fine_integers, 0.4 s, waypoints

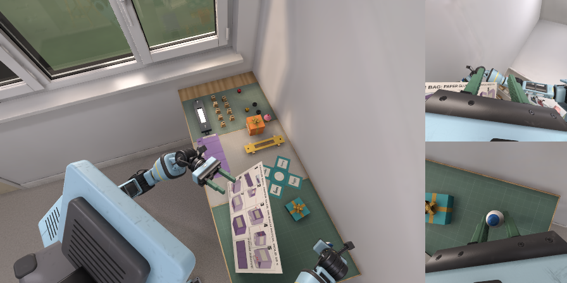R 726 -329 67, 46 7 -88, 18 -98 1, 31. L 486 69 392, 26 -95 17, -94 -21 26, 52. Base. Camera 342 -118 1142, 24 42 -87, 81 -58 -6
72623,-32907,6658,-30070,-2704,-7463,3121,48579,6936,39224,13302,-7607,12899,5233,0,0,0

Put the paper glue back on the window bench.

72625,-32951,5906,-30064,-2705,-7468,2636,48531,6969,39183,13297,-7610,12894,5233,2,-3,0
